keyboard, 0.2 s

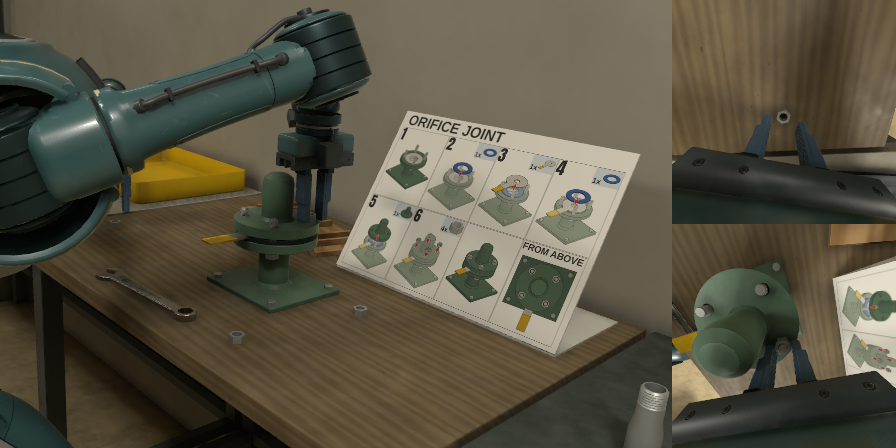R -14 285 1039, 1 100 -1, 78 0 63, 22. L -396 374 1308, 4 100 -7, -87 0 -48, 34. Base. Camera 412, 2 28 96, 100 -8 0

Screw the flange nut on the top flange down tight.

R> d1 r1 w1 q10 z13
